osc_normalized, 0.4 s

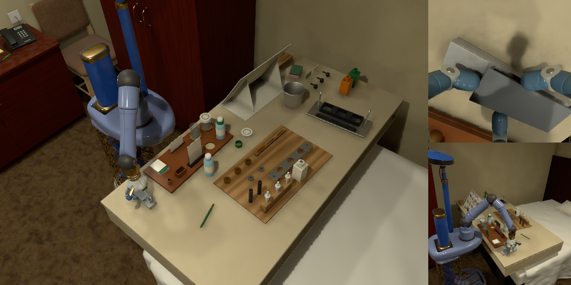R 401 -284 896, 6 3 -100, -100 2 -6, 48, tips 0 -31 134, 28 16 134, -28 16 134. Base. Camera 1343 -759 2332, -47 48 -74, 75 66 -5

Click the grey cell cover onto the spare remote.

[0.000, 0.003, -0.035, 0.000, 0.000, 0.000, 0.54, 0.000, 0.000, 0.000, 0.000, 0.000, 0.000, 0.000, 0.000, 0.000, 0.000, 0.000, 0.000]
